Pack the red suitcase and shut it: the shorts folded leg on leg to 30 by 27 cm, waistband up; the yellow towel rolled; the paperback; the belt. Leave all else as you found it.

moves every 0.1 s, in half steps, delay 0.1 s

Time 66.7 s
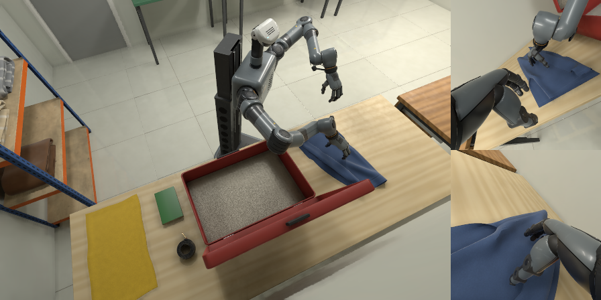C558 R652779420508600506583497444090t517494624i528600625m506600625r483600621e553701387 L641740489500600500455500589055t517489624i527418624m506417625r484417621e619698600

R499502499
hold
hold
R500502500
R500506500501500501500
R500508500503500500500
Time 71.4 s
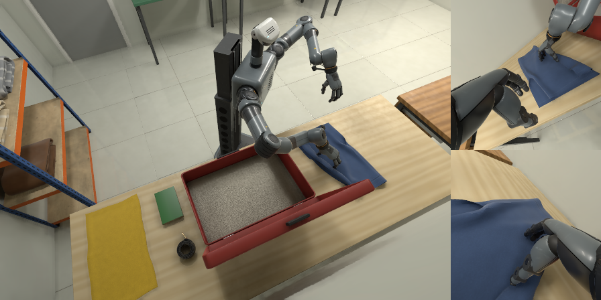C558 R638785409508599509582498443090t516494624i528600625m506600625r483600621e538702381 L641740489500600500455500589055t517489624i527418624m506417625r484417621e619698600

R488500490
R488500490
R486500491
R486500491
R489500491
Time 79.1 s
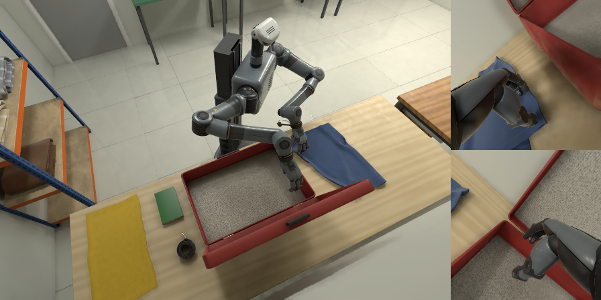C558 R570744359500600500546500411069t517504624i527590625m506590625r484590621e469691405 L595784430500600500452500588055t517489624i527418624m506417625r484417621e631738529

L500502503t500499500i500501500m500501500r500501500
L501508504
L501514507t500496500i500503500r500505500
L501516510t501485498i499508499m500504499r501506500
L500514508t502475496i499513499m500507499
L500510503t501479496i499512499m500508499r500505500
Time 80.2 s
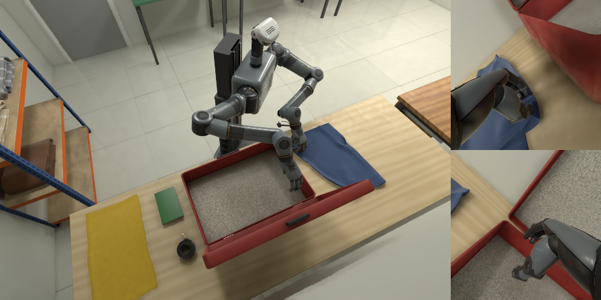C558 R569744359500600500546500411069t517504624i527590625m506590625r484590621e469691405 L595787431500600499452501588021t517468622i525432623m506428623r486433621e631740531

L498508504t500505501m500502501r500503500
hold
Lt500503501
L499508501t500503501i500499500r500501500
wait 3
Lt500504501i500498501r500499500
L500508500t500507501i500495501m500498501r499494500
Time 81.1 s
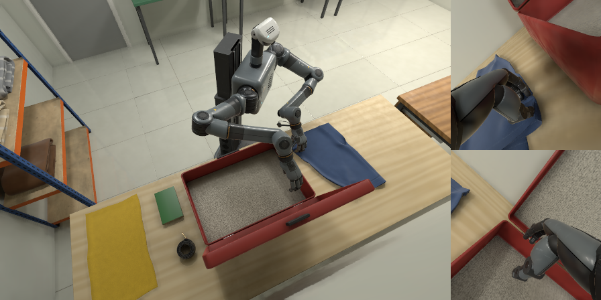C558 R570744359500600500546500411069t517504624i527590625m506590625r484590621e469691405 L595787431500600499452501588025t517472623i525432624m506429624r486436621e631740531

L501508499t500508501i501494501m500496501r499490500
L501508499t500510500i501492500m500495500r499489500
L503508497t500507500i500495500m500496500r500495500
L503506497t500506500
L503506497t500502501i500500501m500500501r500502500
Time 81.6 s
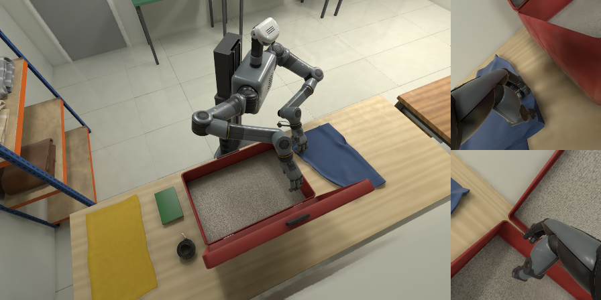C558 R569744359500600500546500411069t517504624i527590625m506590625r484590621e469691405 L595787431500600500452500588036t517479623i526427624m506427624r485425621e631740531

L503508497t500496500i500501500r500505500
L503508497t501484498i500507499m500503500r500505500
L504508496t502472493i499513497m500506499r500505500
L504506496t503468489i499517496m500509498
L503506497i499513496m500508498r500504500
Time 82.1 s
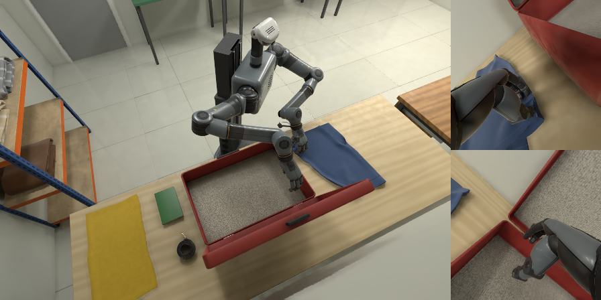C558 R569744359500600500546500411069t517504624i527590625m506590625r484590621e469691405 L596787430500600500452500588011t518461620i525436623m506432623r485431621e631740530

L501506499t502489496i499510498m500507499r500505500
L501506499t501495499i499507498m500504499r500505500
L503506497t501494499i499508498m500504500r500504500
L502508496t501496500i499506499r500504500
L502508496t501494498i499508498m500504500
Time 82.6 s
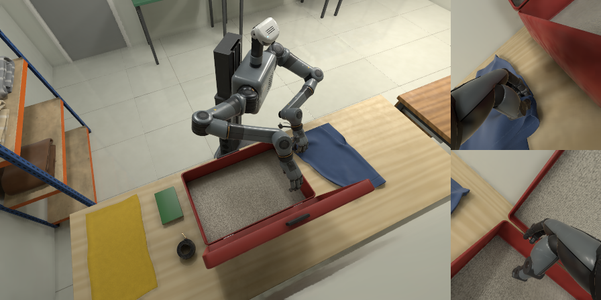C558 R569744359500600500546500411069t517504624i527590625m506590625r484590621e469691405 L597787429500600500452500588000t518455619i525439623m506438623r486437621e631740530

L502508496t501495499r500503500
Lt501490496i499510497m500505499r500503500
L503508497
L503508497t502483492i499514495m500506498
L503508494t503481491i499515494m500507497r500501500
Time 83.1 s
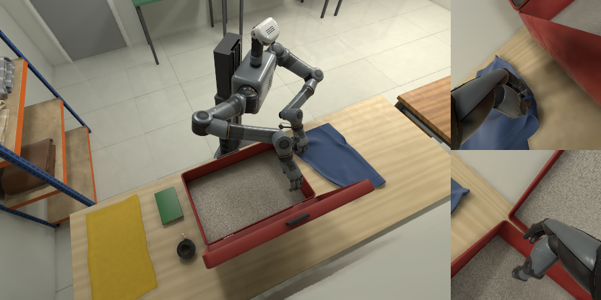C558 R569744359500600500546500411069t517504624i527590625m506590625r484590621e469691405 L597787428500600500452500588000t518456619i525440624m506440623r486442621e631740529

Li499516494r500501500
L504508496
Lt503480490m500508497r500501500
L503508497r500501500
Li499517493
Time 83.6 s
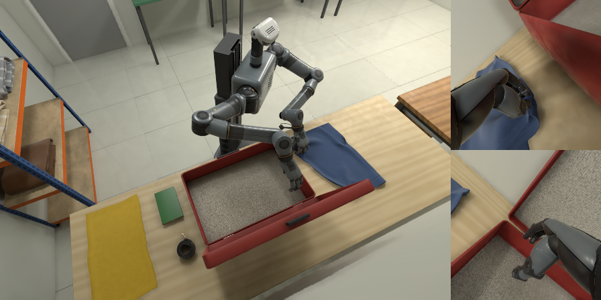C558 R569744359500600500546500411069t517504624i527590625m506590625r484590621e469691405 L597787427500600500452500588000t518455620i525440624m506440624r487443621e630739529

Lm500508497r500501500
hold
hold
Lm500508497
hold
L500506500
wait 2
L503498500t503479490r500501500
L504486502
L507470502i499518493m500509496
L507456502
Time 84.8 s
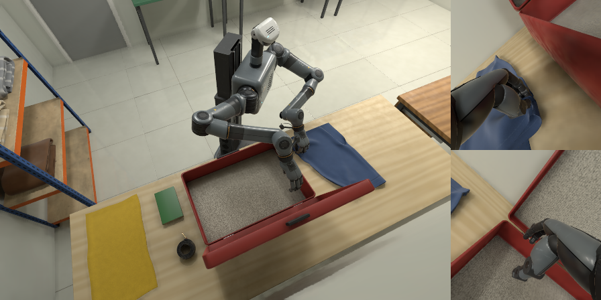C558 R570744359500600500546500411069t517504624i527590625m506590625r484590621e469691405 L598785427500600500452500588000t518455620i525439624m506440624r487445621e631738529

L507452504t503479489r500501500
L511454506i498519493m500510496
L514456506
L514456506
L515456507t503478489i498519492m500510496r500501500e511474506
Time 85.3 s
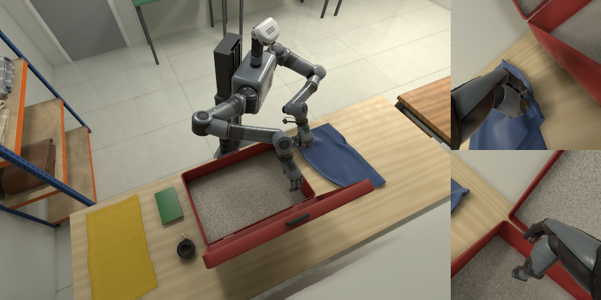C558 R570744359500600500546500411069t517504624i527590625m506590625r484590621e469691405 L601773428500600500452500588000t518455620i525440625m506441624r487445621e633733530

L517456509e512474510
L520456509e510478510
L522458509t503477488e510478513
L524458511i498520492
L525458512
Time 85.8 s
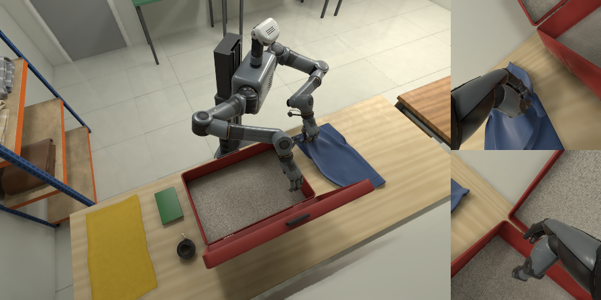C558 R570744359500600500546500411069t517504624i527590625m506590625r484590621e469691405 L607760431500600500452500588000t518455620i525440625m506441625r487446621e636727533

L527460513
L528462515m500511495r500501500
L531462515
L531464515
L529466514
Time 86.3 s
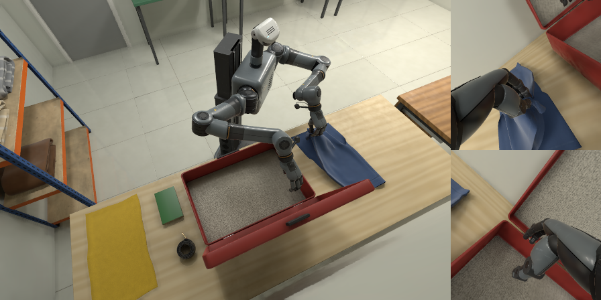C558 R570744359500600500546500411069t517504624i527590625m506590625r484590621e469691405 L615750435500600500452500588000t518455621i525440625m506441625r487447621e638723538

L529468514
L531472515
L531472515
L531474515
L534474515
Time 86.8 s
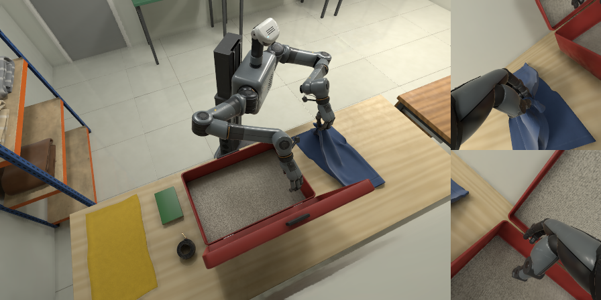C558 R570744359500600500546500411069t517504624i527590625m506590625r484590621e469691405 L622743438500600500452500588000t518455621i525440625m506441625r487447621e639719543

L534476515
L535476516
L536476515
L538476517
L538476517
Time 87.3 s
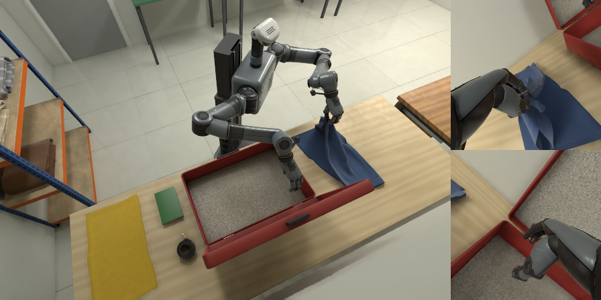C558 R570744359500600500546500411069t517504624i527590625m506590625r484590621e469691405 L633736443500600500452500588000t518455621i525440625m506441625r487447621e640717549

L538478517e501488521
L539480518e501486521
L541480519e501486521
L542480518
L542480518
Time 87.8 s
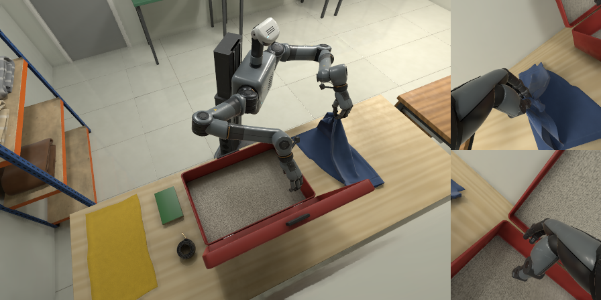C558 R570744359500600500547500411069t517504624i527590625m506590625r484590621e469692405 L642731447500600500452500588000t518455621i525440625m506441625r487447621e640714554

L542484518
L543486520
L545488521
L543488520
L536490515499500499500
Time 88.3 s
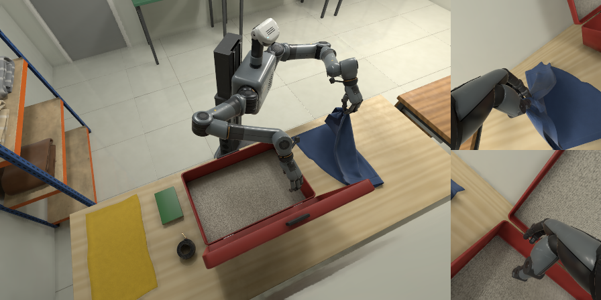C558 R570744359500600500546500411069t517504624i527590625m506590625r484590621e469692405 L655727452500600501452499588000t518455621i525440625m506441625r487447621e640712558

L527494511
L514496506
hold
hold
hold
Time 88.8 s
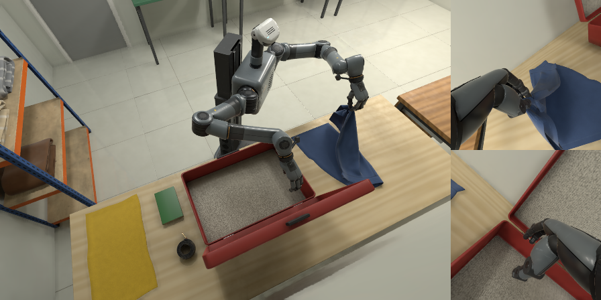C558 R570744359500600500546500411069t517504624i527590625m506590625r484590621e469692405 L659726454500600500452500588000t518455620i525440625m506441625r487447621e640712559

R515500505500494500500
R534500507500488500500t500501500i500499500r500498500
R553500510500482500500m500499500 L501500501
R568502513500476500500t500502500i500498500m500498500r500498500
R575504515500472500500t500506500i500496500
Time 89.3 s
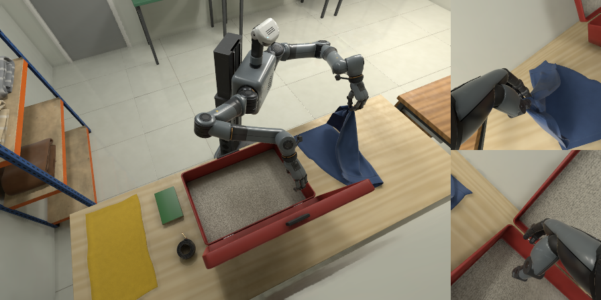C558 R580744361500600500558500418068t517505624i527589624m506589625r484589621e475690399 L659726454500600500452500588000t518455620i525440625m506441625r487447621e640712559

R573504516500472500500t500502500i500498500m500498500r500498500
R573504516500472500500t500505500i500497500m500498500
R573504516501472499500t499500500i500499500m500498500r500498500
R570506516501472499500m500498500
R570506516499472499500t500499500i500499500m500498500r500498500
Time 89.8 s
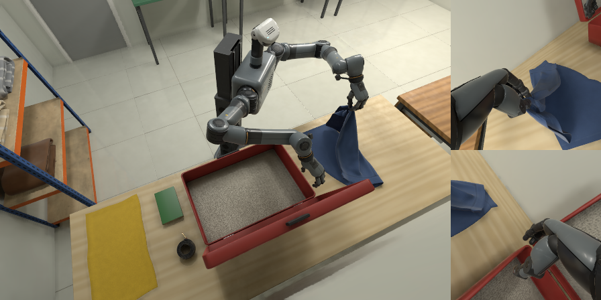C558 R598745365499600501575501434060t517509624i527585624m506587625r484586621e490688390 L659726454500600500452500588000t518455620i525440625m506441625r487447621e640712559

R572508517499472499500
R572508517500472497500m500499500
R572510517501472499500t500501500
R573512519500472500500t500501500i500499500r500499500e567494483
R573516519499472499500m500499500e568492488
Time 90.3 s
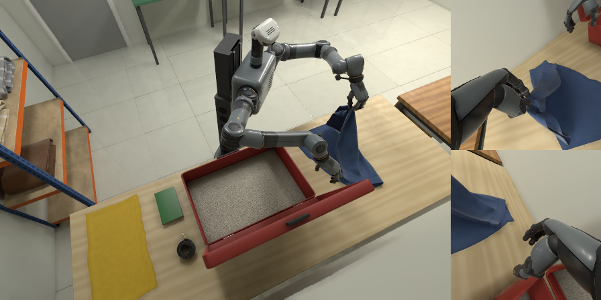C558 R620749370499600501591501459059t517509624i527584624m506585625r484585621e507688384 L659726454500600500452500588000t518455620i525440625m506441625r487447621e640712559

R574518520500470497500m500499500
R573524519501470499500t500501500
R570526519500472500500i500499500r500499500
R566528517499472499500m500499500
R563532517500472497500
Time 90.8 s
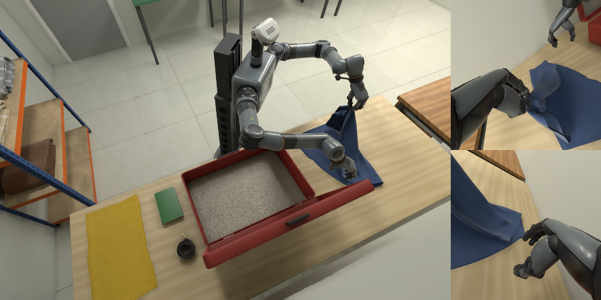C558 R638754374499600500598501482058t517510624i527584624m506584625r484584621e527689382 L659726454500600500452500588000t518455620i525440625m506441625r487447621e640712559

R558534514501472499500t500501500
R552536514501474499500r500499500
R545548513499476499500t500505500i500497500m500499500
R541556511499480499500t500501500i500499500r500499500
R529552508500486500500t500504500i500497500m500498500
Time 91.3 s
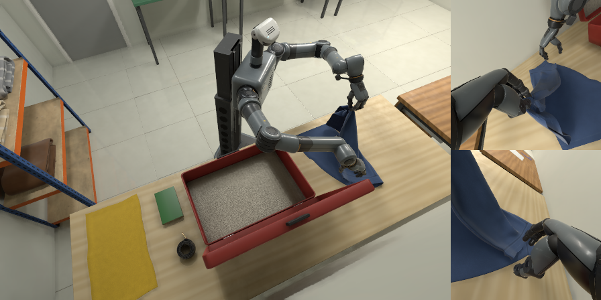C558 R652765378499600500600501507054t517512624i527582624m506583625r484583621e543696383 L659726454500600500452500588000t518455620i525440625m506441625r487447621e640712559

R518538505500490500500t500499500i500501500m500499500
R508520503
R501506501500498497500i500501500
hold
hold
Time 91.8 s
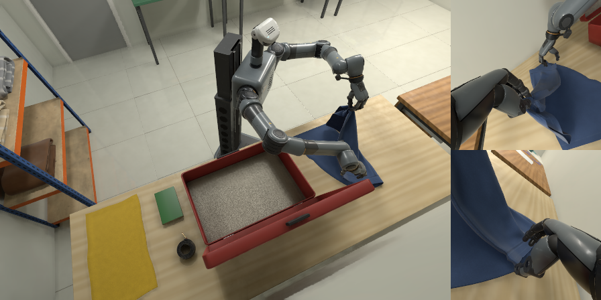C558 R656773379500600500599500513053t517512624i527582624m506582625r484583621e546700384 L659726454500600500452500588000t518455620i525440625m506441625r487447621e640712559

R500504500500504500500
R501512501500508500500
R501520504500514500500e506492503
R500526506500516500500
R500528506497516500500
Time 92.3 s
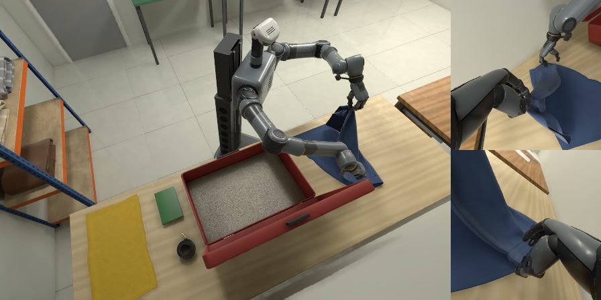C558 R656776380500600500600500505054t517512624i527582624m506582625r484583621e547699384 L659726454500600500452500588000t518455620i525440625m506441625r487447621e640712559

R501530504499516501500
R503530503500510500500
R501530501
R501524501
R501516501
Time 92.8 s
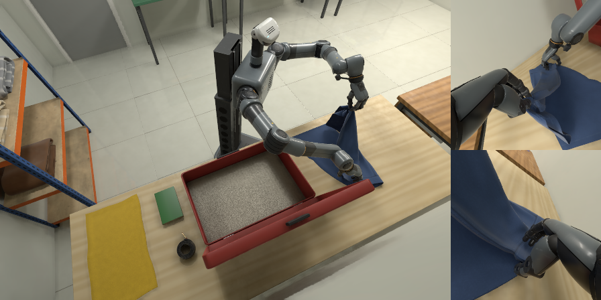C558 R657784381500600500600500497054t517512624i527582624m506582625r484583621e549701385 L659726454500600500452500588000t518455620i525440625m506441625r487447621e640712559

hold
hold
hold
R501500501t500502500i500499500m500499500r500495500
Rt500509499i500495500m500497499r501493500
R503500500t500504500i500496500m500496500r500497500
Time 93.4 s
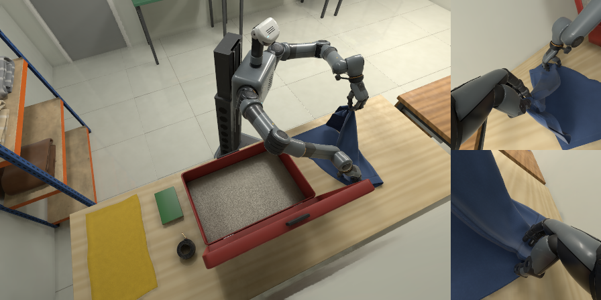C558 R657785381500600500600500497047t517516623i527579625m506580624r485577621e550702385 L659726454500600500452500588000t518455620i525440625m506441625r487447621e640712559

R503500500t500509499i500494500m500497500r500496500
R503500500t500500501i500498500r500499500
Rt500504500i500497500m500498500r500496500
R501500499t501516497i499490499m500494499r500495500
R503500500t503530492i499483497m500490498
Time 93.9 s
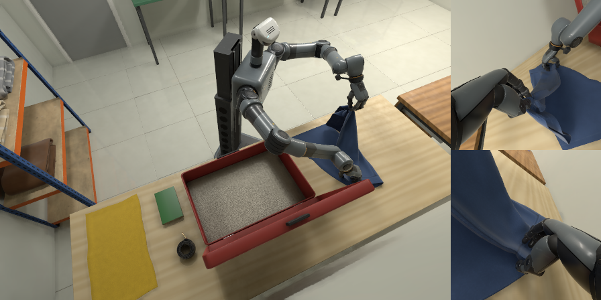C558 R658785381500600500600500497028t517528622i526571624m506574624r485573621e550702385 L659726454500600500452500588000t518455620i525440625m506441625r487447621e640712559

Rt503531489i499481495m500489497r500495500
R501500501t502520492i499486496m500490498r501494500
R503500500t500505499i500494499m500494500r501493500
Rt500498502i500497500m500497501
R501500499t499496503i500497500r500495500
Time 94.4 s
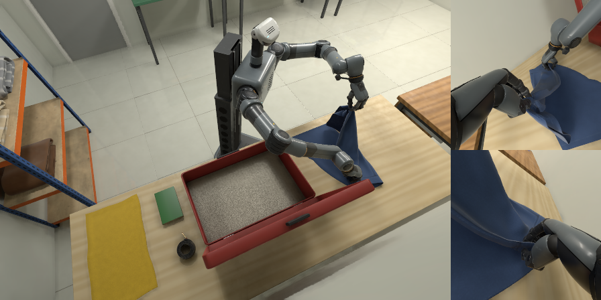C558 R659785381500600500600500497001t519545618i525561623m506564623r486565621e551703385 L659726454500600500452500588000t518455620i525440625m506441625r487447621e640712559

R503500500t499495503i500498500r500495500
Rt499494503i500500501m500499501
R503500500t500497502i500500501r500497500
Rt500501500i500498500m500498500r500498500
R503500500t500505498i500496499m500497499r500498500
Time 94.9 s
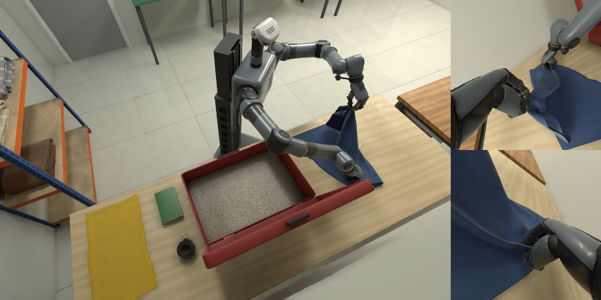C558 R659785381500600500600500497005t518539621i525559623m506562624r486559621e552703386 L659726454500600500452500588000t518455620i525440625m506441625r487447621e640712559

Rt501510497i500494498m500496499r500498500
R503500500t501511496i499493498m500496499
Rt503520491i499488496m500494498
R501498501t503522490i499486495m500493498r500499500
R503498500t503523489i499485494m500493498r500498500
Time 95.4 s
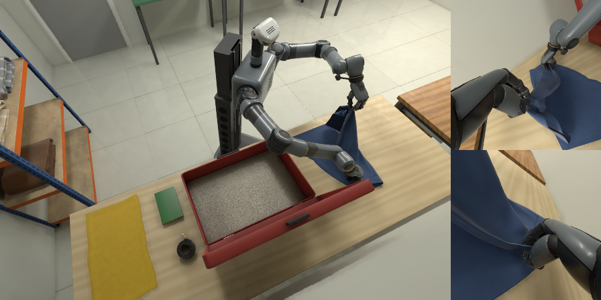C558 R660785381500600500600500497000t517542621i525558624m506559623r487557621e552703386 L659726454500600500452500588000t518455620i525440625m506441625r487447621e640712559

Ri499484494m500492498
Rt503523488m500492497r500498500
Rt503522489r500498500
R500500500t504524488i499483493m500492497r500498500
Rt504525488
Ri499483493
Ri499482493r500499500
Rt504525487m500491496
Rr500499500
Rt504526487i498481492
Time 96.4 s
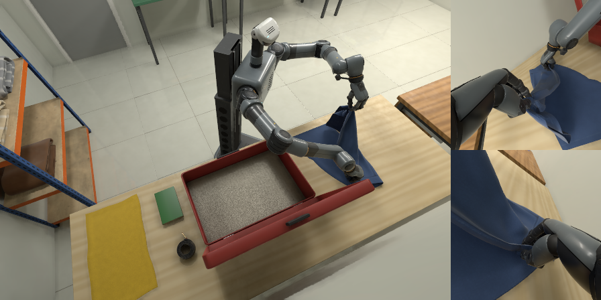C558 R660785381500600500600500497000t516543622i524557625m506557624r487552621e553703386 L659726454500600500452500588000t518455620i525440625m506441625r487447621e640712559

Rr500499500
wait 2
R499500499 L499500499
R496500496 L497500497 B500500502
R493500496500502500500 L496498496 B501500504
R493500496 L496498496500502500500 B501500507
R493500496 L496500496 B501500510
R489500494500502500500 L493500493500502500500 B501500513
